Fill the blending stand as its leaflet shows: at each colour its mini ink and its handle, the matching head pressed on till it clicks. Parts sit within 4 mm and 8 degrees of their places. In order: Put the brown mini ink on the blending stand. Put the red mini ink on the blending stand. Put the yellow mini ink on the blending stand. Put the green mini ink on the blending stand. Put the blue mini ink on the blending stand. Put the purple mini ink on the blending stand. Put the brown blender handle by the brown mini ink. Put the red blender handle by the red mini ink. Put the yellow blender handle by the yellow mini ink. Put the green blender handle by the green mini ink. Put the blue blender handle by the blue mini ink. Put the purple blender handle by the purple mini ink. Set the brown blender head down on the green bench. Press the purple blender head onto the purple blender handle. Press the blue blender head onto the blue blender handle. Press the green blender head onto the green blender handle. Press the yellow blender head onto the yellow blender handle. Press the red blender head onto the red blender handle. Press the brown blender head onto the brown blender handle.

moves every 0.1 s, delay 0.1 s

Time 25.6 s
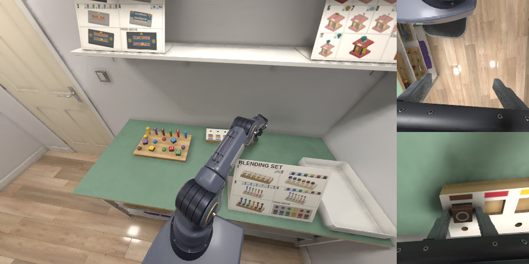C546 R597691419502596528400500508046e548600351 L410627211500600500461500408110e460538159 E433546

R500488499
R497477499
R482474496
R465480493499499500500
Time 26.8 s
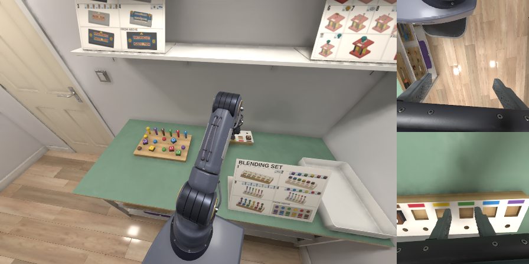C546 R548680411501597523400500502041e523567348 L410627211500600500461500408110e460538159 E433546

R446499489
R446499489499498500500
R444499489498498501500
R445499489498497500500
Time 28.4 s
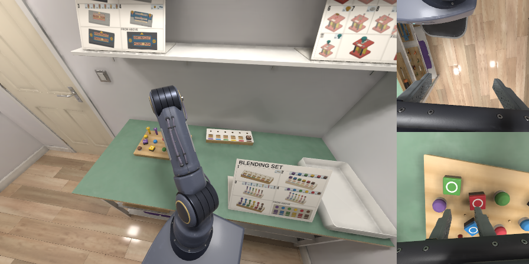C546 R457683394499599514401501489041e472562342 L410628211500600500461500408110e460538159 E433546

R486503496499499501500
hold
hold
hold
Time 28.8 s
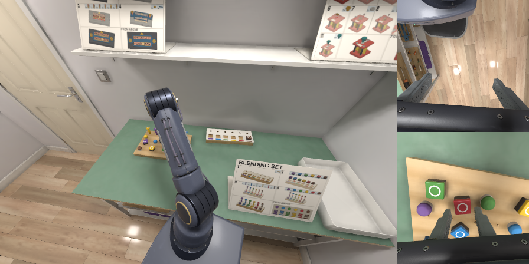C546 R453684393498599513401500488041e471563342 L410628211500600500461500408110e460538159 E433546

hold
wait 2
R502500499
hold
hold
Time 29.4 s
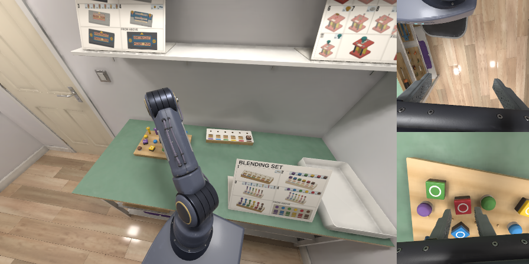C546 R453684393498599513401500488041e471563342 L410628211500600500461500408110e460538159 E433546

hold
R500504500501500500505
R500509501
R500514501
R500515501
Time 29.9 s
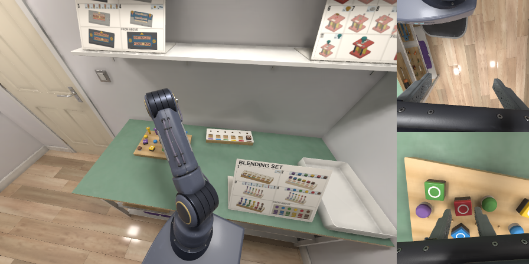C546 R453687393498599514401500488041e469565344 L410628211500600500461500408110e460538159 E433546

R500512502
R500508501
R500503500
hold
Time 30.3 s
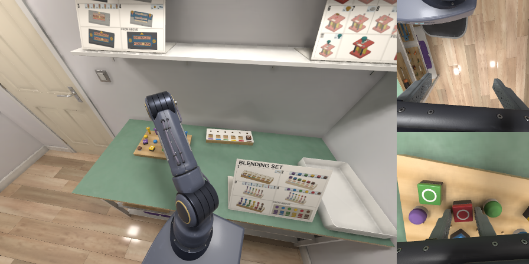C546 R453692394498599514401500488046e469568346 L410628211500600500461500408110e460538159 E433546

hold
R500499499500500500476
R500500499
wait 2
R501499499
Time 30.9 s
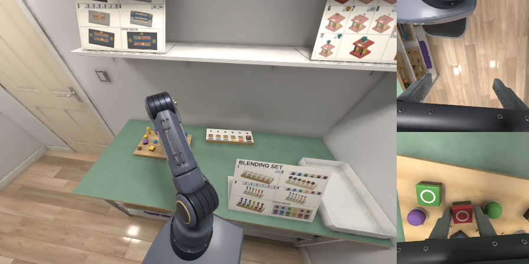C546 R453692394498599514401500488034e468569346 L410628211500600500461500408110e460538159 E433546

hold
hold
hold
R501488499
R503476500
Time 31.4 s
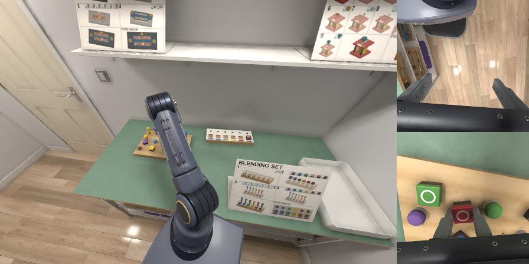C546 R453692394498599514401500488033e469567345 L410628211500600500461500408110e460538159 E433546

R515470502500501500500
R531472505500502499500
R545482508500502500500
R553492510500502500500
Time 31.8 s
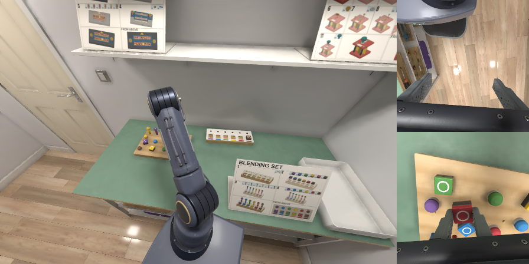C546 R462681396499599514401500490033e478560342 L410628211500600500461500408110e460538159 E433546

R556498511500503500500
R556499510500503500500
R555499510500502500500
R556499510500502500500
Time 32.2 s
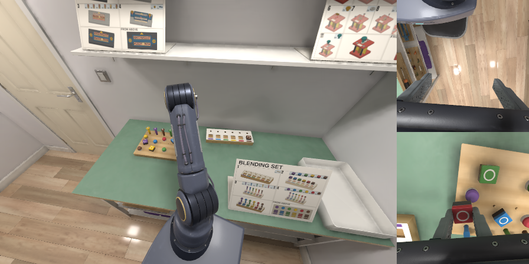C546 R485680400499599514400500493033e491559345 L410628211500600500461500408110e460538159 E433546

R557499510500503500500
R555499510500503500500
R556499510500503499500
R556499510
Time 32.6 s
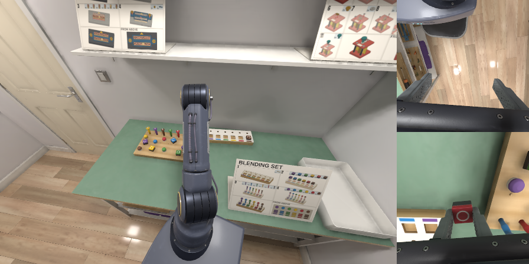C546 R508680405500599514400500497033e503562348 L410628211500600500461500408110e460538159 E433546

R557499510500502500500
R555499510501503500500
R556499510501503500500
R556499510500503500500
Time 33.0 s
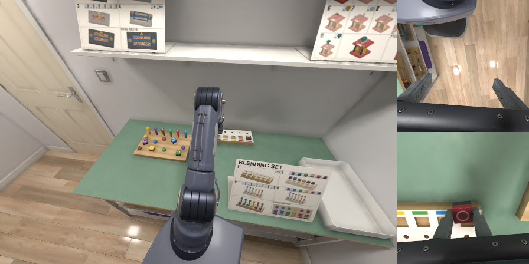C546 R532680410501599514400500501033e514567351 L410628211500600500461500408110e460538159 E433546

R556499510
R555500510500502500500
R555501510501503499500
R555502510501503499500
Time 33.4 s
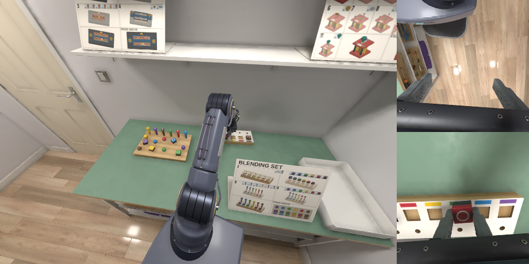C546 R556680415501599513400500504033e525576354 L410628211500600500461500408110e460538159 E433546

R553505510501503500500
R551508509
R538511507500502500500
R526512504
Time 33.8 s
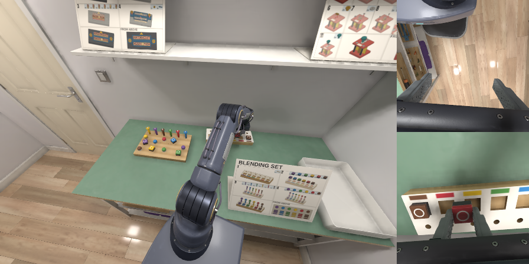C546 R578683419501599514400500508033e536591355 L410627211500600500461500408110e460538159 E433546

R512508502
hold
hold
hold
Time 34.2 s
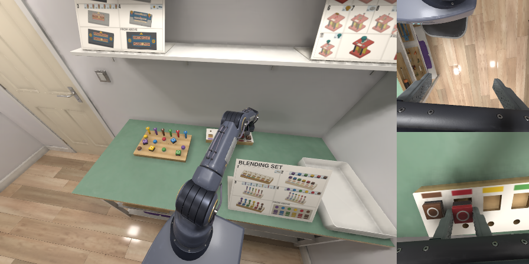C546 R583686420501599514400500509033e538595356 L410627210500600500461500408110e460538159 E433546

hold
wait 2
R499499500
hold
hold
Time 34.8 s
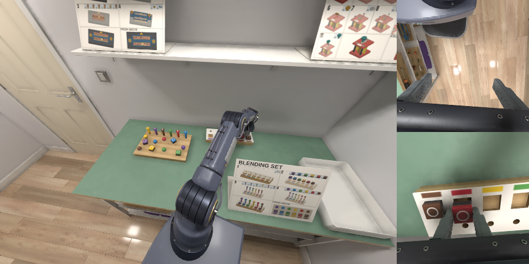C546 R583686420502599514400500509033e538595356 L410627211500600500461500408110e460538159 E433546

hold
R499500499
R499502499
R499503499
R500504499
R500504499
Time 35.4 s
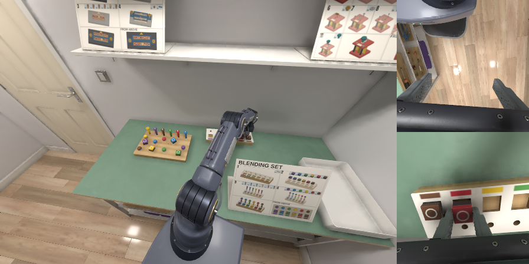C546 R582687420502599514400500509033e538596356 L410627211500600500461500408110e460538159 E433546

R500504499
R500503499
R499504499
R499504499
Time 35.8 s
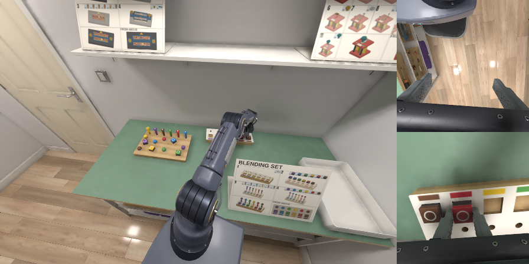C546 R583689420502599514400500509033e539597356 L410627211500600500461500408110e460538159 E433546

R499504499
R500502499
hold
hold
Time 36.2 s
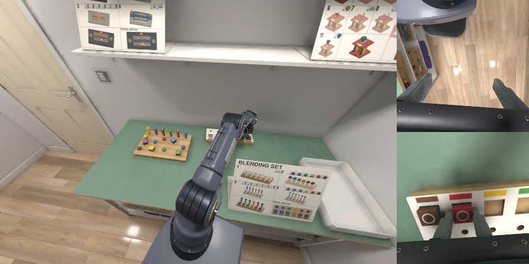C546 R582691420501599514400500509033e539598357 L410628211500600500461500408110e460538159 E433546

R500501499500499500513
hold
R500501498500500500500
hold
R500499499
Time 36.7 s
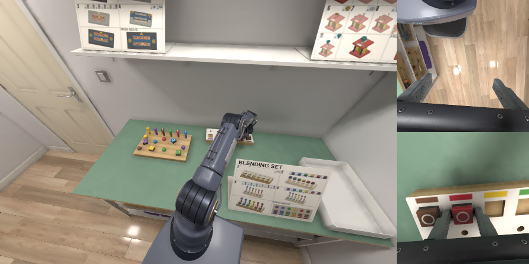C546 R582691420501599514400500508046e539598356 L410628211500600500461500408110e460538159 E433546

hold
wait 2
R500488499
R498476499
R486468497500501500500
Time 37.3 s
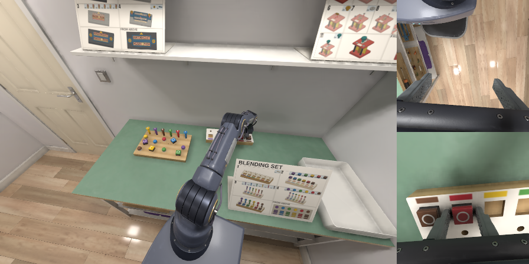C546 R582688420501599514400500508046e538595356 L410627210500600500461500408110e460538159 E433546

R471468495
R457477493499501500500
R449489491498502500500
R444497491498503500500
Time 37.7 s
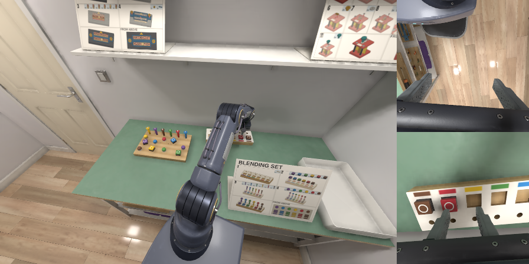C546 R569678418502599513401500510046e528579354 L410628211500600500461500408110e460538159 E433546

R445499491498502500500
R444499491498502501500
R445499490499502501500
R445499491499502500500
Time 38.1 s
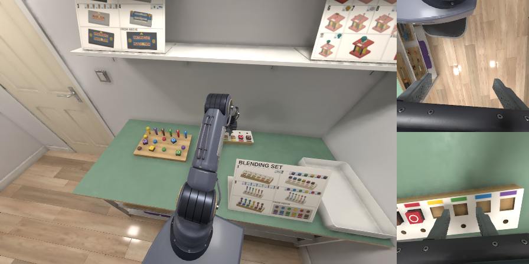C546 R545678415502599511401500514046e515570353 L410628211500600500461500408110e460538159 E433546

R444499491498502500500
R444499491498503500500
R446499490
R444499490499502501500
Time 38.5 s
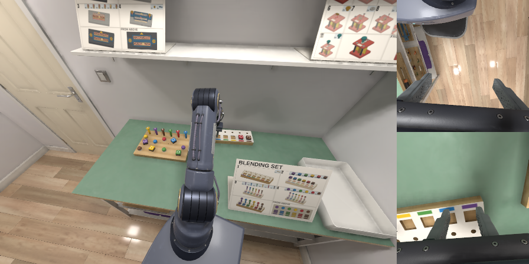C546 R522678411502600509402501517046e503565351 L410628211500600500461500408110e460538159 E433546

R444499490498502501500
R446499490498502501500
R445500490499502500500
R444499491499502500500
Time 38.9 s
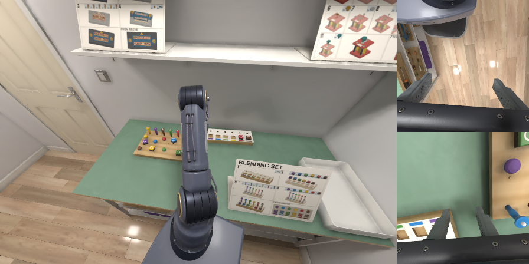C546 R498678407501600507402500520046e492563348 L410628211500600500461500408110e460538159 E433546

R445499491499502500500
R444499490499503501500
R445499490498503501500
R446499491
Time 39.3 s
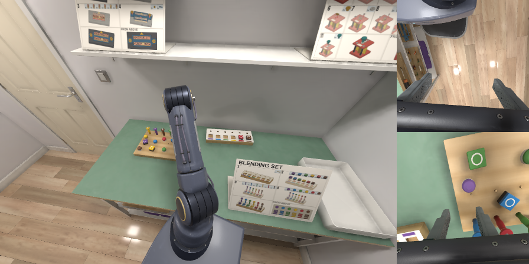C546 R474678403501600505403500524046e480563346 L410628211500600500461500408110e460538159 E433546

R445500491499502501500
R445500490499502501500
R446500490499502501500
R446501490499502500500
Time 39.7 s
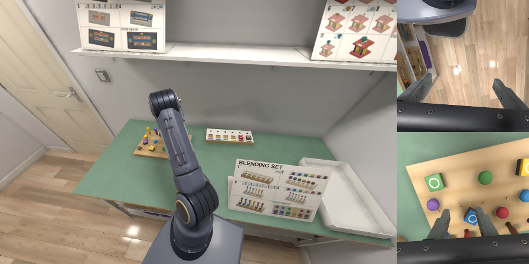C546 R450678400501600503404500527046e468566344 L410628211500600500461500408110e460538159 E433546

R445503491499502500500
R447505491499502501500
R449508491499502501500
R462510493499502501500
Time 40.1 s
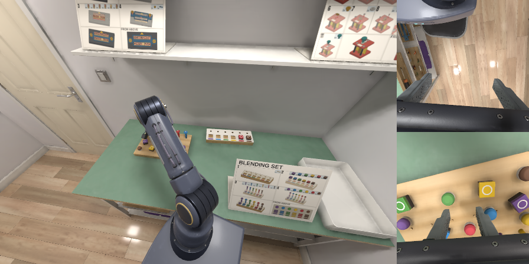C546 R427680396501600501405501530046e456574342 L410628211500600500461500408110e461538159 E433546

R475512495
R489507498
R497502499
hold
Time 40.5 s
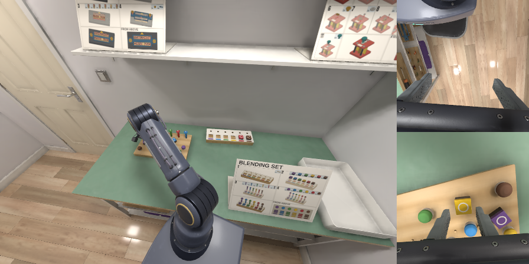C546 R417684395500600500405500531046e452579342 L410628211500600500461500408110e461538159 E433546

R501499499
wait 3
R502499499
hold
hold
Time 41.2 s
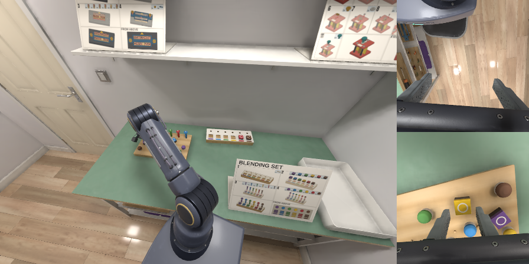C546 R418684394500600500405500531046e452578342 L410628211500600500461500408110e461538159 E433546

hold
R500504500
R500510500500499500500
R500516500
R501517500
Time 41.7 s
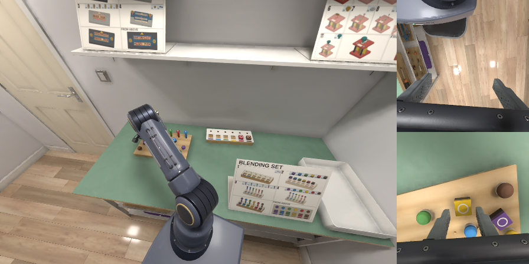C546 R417687395500600500405500530046e451581343 L410628211500600500461500408110e461538159 E433546

R501513500
R501508499
R500504499
hold
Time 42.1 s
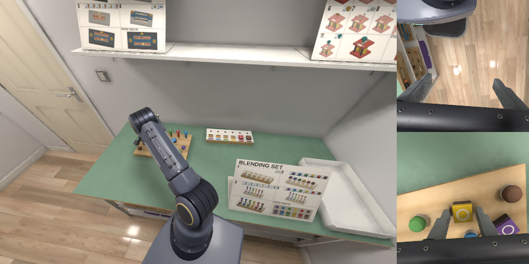C546 R418692395500600500405500530046e450584344 L410628211500600500461500408110e461538159 E433546

hold
R501499499500500501476
hold
hold
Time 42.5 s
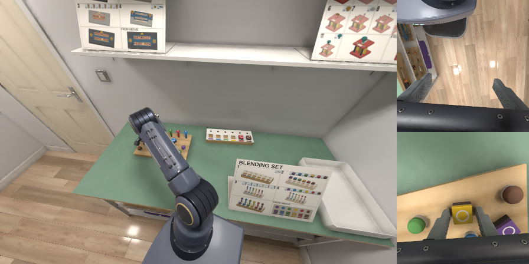C546 R418693395500600500405500530046e451584344 L410628211500600500461500408110e461538159 E433546

hold
hold
hold
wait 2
R503489500500499500500
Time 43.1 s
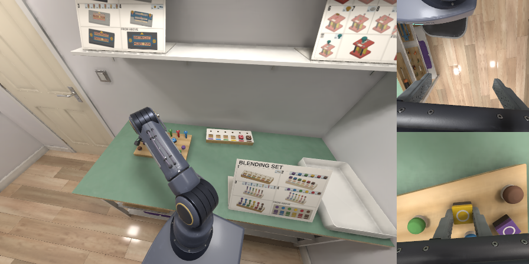C546 R418693395500600500405500530033e451584344 L410628211500600500461500408110e461538159 E433546

R508479501
R522472503500499500500
R537471505500498499500
R547477507500498499500
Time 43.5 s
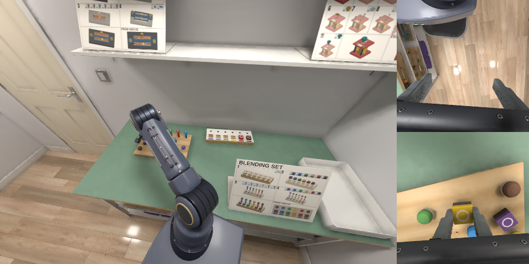C546 R424684396500600500404500529033e457575343 L410628211500600500461500408110e461538159 E433546

R551485508499498500500
R554491509499498500500
R555494509500498500500
R554496509500498500500
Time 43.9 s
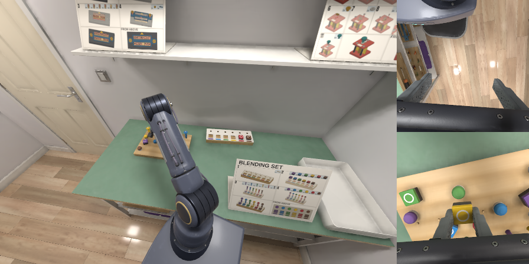C546 R445678400500600500403500526033e469567345 L410628211500600500461500408110e460538159 E433546

R554498509500498499500
R554499508500498499500
R554499508500498500500
R555499509500498500500
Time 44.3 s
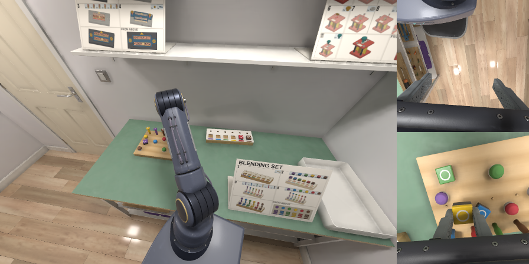C546 R468678404500600499403500523033e481565348 L410628211500600500461500408110e460538159 E433546

R555499509500497500500
R553499508
R554499508501498500500
R555499509501498499500
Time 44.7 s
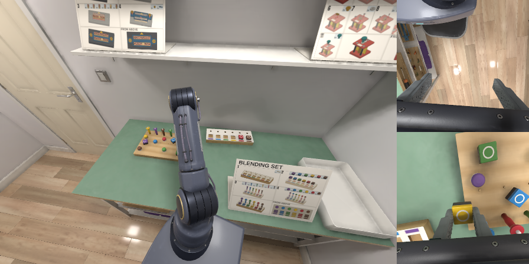C546 R491678408500600499402500519033e492566351 L410628211500600500461500408110e460538159 E433546

R554499509500498499500
R553500508500498500500
R553500508500498500500
R555500508500498500500
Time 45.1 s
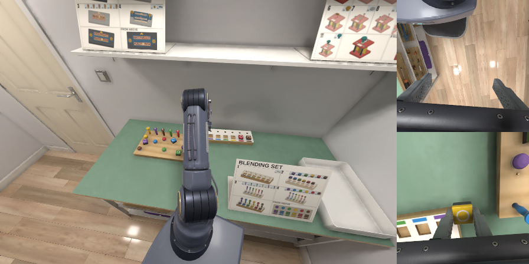C546 R514678412500600500401500516033e502570354 L410628211500600500461500408110e460538159 E433546

R555501508500498500500
R553502508501498500500
R555502509501498500500
R554503508500498500500
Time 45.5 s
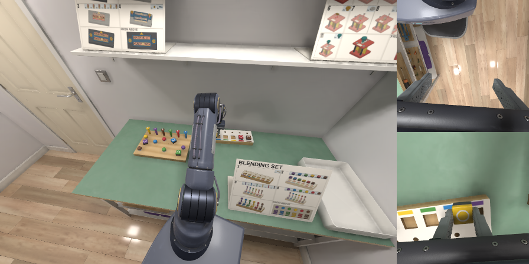C546 R537679416500600500401500513033e514577357 L410628211500600500461500408110e460538159 E433546

R553505508500498499500
R553507508501498499500
R549510508501498500500
R537513505501498500500
